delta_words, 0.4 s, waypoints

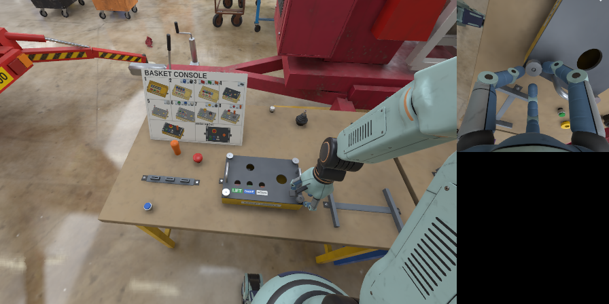R 260 622 252, -1 100 0, 7 0 100, 34, tips 0 -24 146, 27 10 148, -20 11 146. Base. Camera 701, 0 82 57, 100 0 0

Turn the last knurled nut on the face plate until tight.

R left 35 away 5 tipaway 0 close 4t500501500i493503498m500500500 B500500500
